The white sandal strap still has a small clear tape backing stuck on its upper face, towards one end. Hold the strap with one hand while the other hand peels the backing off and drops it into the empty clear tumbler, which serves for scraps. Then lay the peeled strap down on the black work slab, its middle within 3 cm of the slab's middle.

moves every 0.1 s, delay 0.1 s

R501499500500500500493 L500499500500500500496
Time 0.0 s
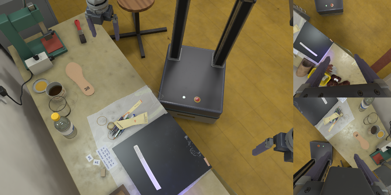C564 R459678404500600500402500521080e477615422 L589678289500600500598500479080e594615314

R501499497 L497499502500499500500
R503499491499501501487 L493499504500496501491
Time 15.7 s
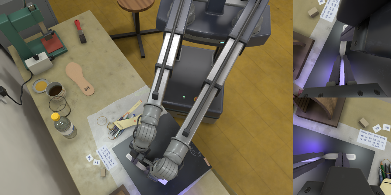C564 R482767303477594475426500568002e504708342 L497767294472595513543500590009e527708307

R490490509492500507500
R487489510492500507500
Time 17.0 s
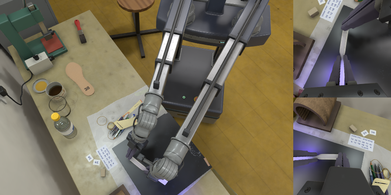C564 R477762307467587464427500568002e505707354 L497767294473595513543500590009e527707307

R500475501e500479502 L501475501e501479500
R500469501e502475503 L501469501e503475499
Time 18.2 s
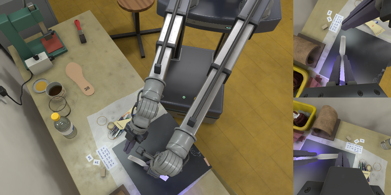C564 R477734307466587464427500568002e505680354 L497739294472595513543500590009e527680307

hold
hold
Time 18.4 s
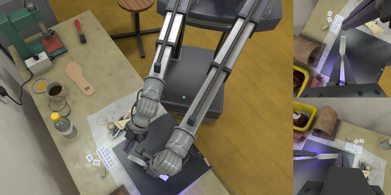C564 R477733307467587464427500568002e505678354 L497738294473595513543500590009e527678307

hold
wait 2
R498499506500500499500
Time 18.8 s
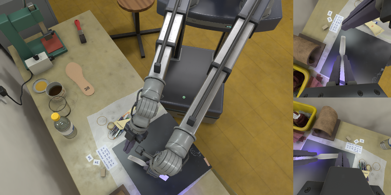C564 R476733307467587464427500568002e505679354 L497739294473595513543500590009e527679307

R493501514501500498500
R484503527503500497500
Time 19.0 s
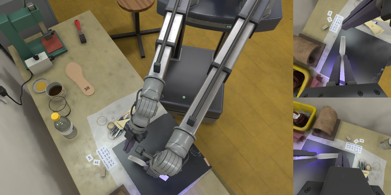C564 R476734308467587464427500568002e504679354 L497739294473595513543500590009e527679307

R476504538505500496500
R471505545505500496500
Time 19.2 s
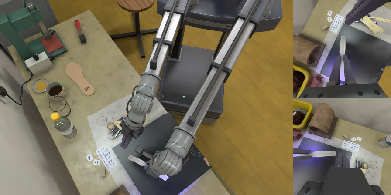C564 R473734314469589466427500568002e501679357 L497739294473595513543500590009e527679307

R467505547506500495500
R464506545506500495500
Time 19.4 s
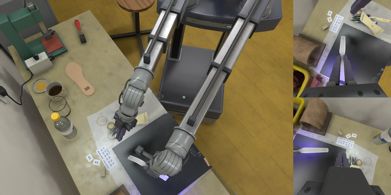C564 R466736323472591469427500568002e495679364 L497738294473595513543500590009e527679307

R461506544506500494500
R460505541506500494500
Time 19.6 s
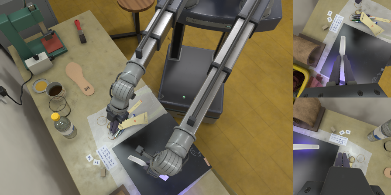C564 R459737331475593473426500568002e488679369 L497739294473595513543500590009e527679307

R458504539507500494500 L501498501
R456503536507500495500
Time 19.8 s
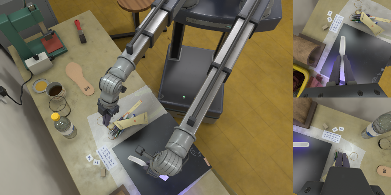C564 R451738339479595477426501568002e479679375 L497739294473595513543500590009e527679307

R454503534506500495500
R452503532506500495500
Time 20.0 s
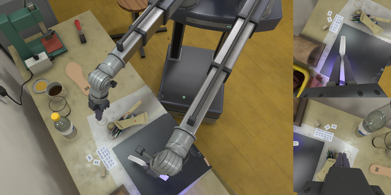C564 R443739346483597481426500568002e470679378 L497738294473595513543500590009e527679307

R451502529506500495500
R449502526507500495500
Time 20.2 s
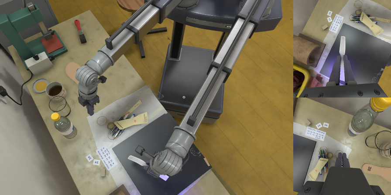C564 R433740352487598485426501568002e460679381 L497738294473595513543500590009e527679307

R449501523507500495500
R448501520506500495500
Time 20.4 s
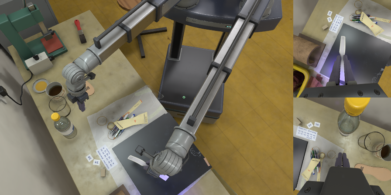C564 R423741357490599489426500568002e449679382 L497738294473595513543500590009e527679307

R447500518506501495500
R447499516506501495500
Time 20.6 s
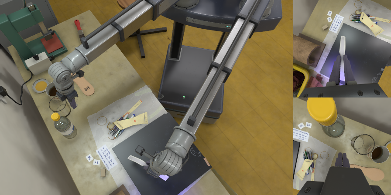C564 R413741361494600493426500568002e438679383 L497738294473595513543500590009e527679307

R450499512505500495500
R463499508504500497500
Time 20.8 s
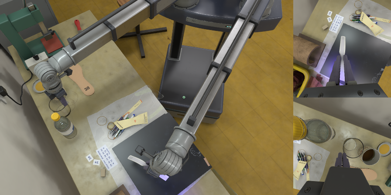C564 R402741364497600497427500568002e426679383 L497738294473595513543500590009e527679307

R476498505503500498500
R490498503
